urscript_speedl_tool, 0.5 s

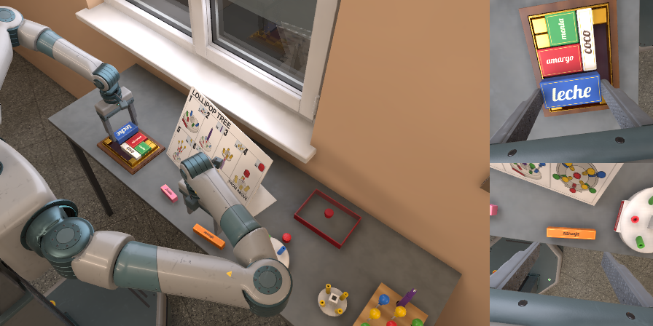R -111 1069 598, 0 100 0, 76 0 -65, 103. L -448 1142 1024, 0 100 0, -65 0 -76, 94. Base. Camera 1208, 1 80 61, 100 -1 0

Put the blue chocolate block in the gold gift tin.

speedl(in_tool([0.000, 0.000, 0.000, 0.00, 0.00, 0.00]), a=5) # right
rq_move(51) # right
speedl(in_tool([-0.001, 0.002, 0.036, 0.00, 0.00, 0.00]), a=5) # left
rq_move(96) # left
set_base([0.000, 0.000, 0.000])
